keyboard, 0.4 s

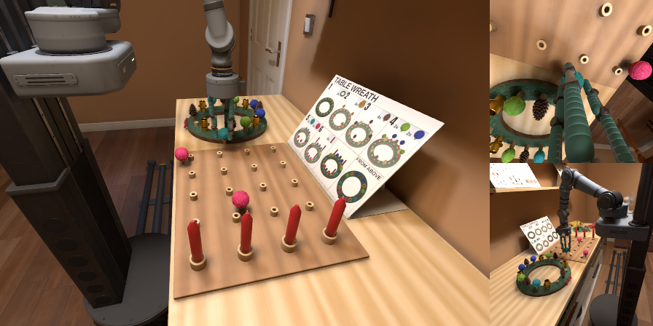R -62 372 728, 1 100 0, -25 0 -97, 43. Base. Camera 457, 2 56 83, 100 -3 0

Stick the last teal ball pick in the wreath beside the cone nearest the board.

> a16 r63 w47 x3
